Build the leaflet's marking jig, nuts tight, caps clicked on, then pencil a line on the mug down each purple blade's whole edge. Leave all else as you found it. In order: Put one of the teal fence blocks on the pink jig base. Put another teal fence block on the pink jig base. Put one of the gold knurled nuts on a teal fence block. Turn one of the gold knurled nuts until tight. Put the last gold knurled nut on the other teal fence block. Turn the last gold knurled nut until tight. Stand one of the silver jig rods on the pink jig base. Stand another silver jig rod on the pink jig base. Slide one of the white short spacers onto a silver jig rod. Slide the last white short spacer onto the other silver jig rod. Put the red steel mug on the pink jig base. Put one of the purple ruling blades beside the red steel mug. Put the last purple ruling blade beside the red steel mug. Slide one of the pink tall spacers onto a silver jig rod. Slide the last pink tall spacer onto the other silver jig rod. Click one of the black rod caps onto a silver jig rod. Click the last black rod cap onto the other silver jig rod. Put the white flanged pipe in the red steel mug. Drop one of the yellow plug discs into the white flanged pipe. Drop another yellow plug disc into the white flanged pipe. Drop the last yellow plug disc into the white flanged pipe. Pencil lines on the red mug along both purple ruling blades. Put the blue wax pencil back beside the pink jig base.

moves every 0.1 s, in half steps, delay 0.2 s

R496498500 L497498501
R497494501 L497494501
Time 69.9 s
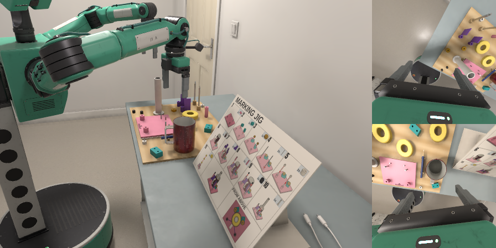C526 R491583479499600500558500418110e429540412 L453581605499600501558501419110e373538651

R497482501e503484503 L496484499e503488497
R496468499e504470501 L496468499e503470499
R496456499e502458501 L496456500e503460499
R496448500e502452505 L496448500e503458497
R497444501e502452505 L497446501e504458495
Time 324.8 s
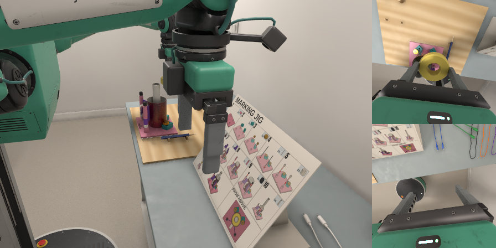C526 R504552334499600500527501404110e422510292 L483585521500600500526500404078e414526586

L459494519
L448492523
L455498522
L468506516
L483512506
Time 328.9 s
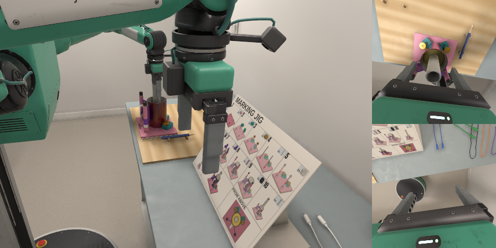C526 R503552334499600500527500404110e420511291 L468603526499600500526500403091e402534591

B451485501
B446483501
B447483500
B451485500
B460488500
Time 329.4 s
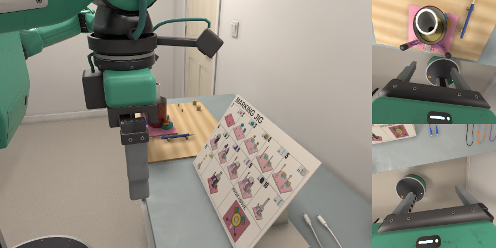C526 R478551318500600500527501404110e397511276 L443602511500600501526501404091e379534576

B472492501
B486496500
hold
hold
hold
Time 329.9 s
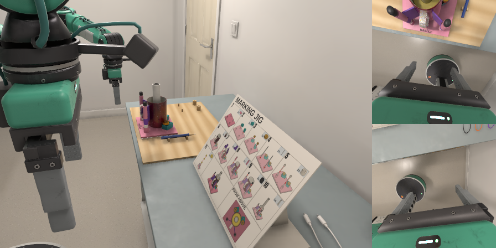C526 R468551311500600500527500404110e387510269 L433602504500600501526501404091e368535569

hold
hold
hold
hold
hold
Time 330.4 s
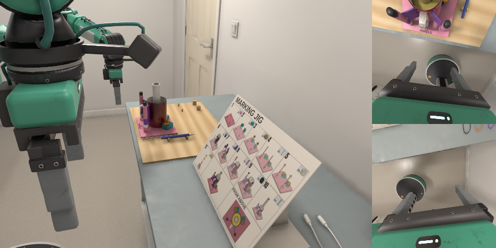C526 R468551311500600500527501404110e386511269 L433602504500600501526501404091e368534569

hold
L511498498499526508460
L529496498498554516460
L541498498500570522460
L548500499503580525460e578492452
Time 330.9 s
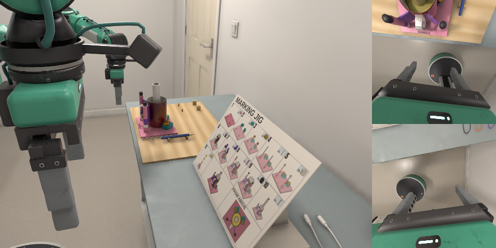C526 R468551311499600500527500404110e386510269 L436602504493600500507501400068e373535567

L551498500508586524476
L551494502510588523500
L551496502515588523500
L554496505519586518500e566488437
L558496505522586515500e558482438
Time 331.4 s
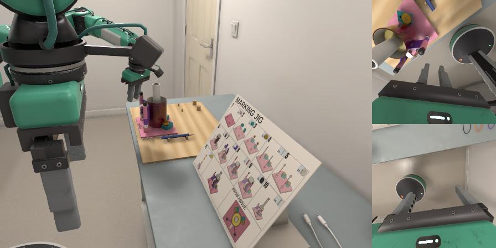C526 R468552311499600500527500404110e386511269 L451602504477595521432500426025e394533552

L560496506524588511500e546482445
L562498506526588505500e537484452
L564502505527586502500e527484461
L561508504526580499500e520488471
L555512502521570495500
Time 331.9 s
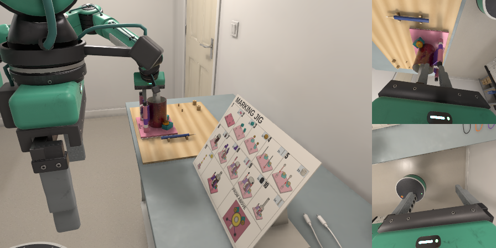C526 R468552311499600500527500404110e386510269 L468602505499585553400499499025e405528539

L542512501515554493500
L532512499511544493500
L539520498512552490500
L553532495516564487500e498508506
L563548492517576483500
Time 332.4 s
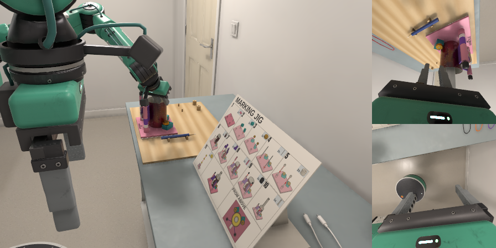C526 R468552311499600500527500404110e386510269 L482606505534575557414499552025e406528538

L566558489516584480500
L559566486512578479500
L545568487507566481500e482576536
L524562492504542489500e485574529
L507554498500516494500
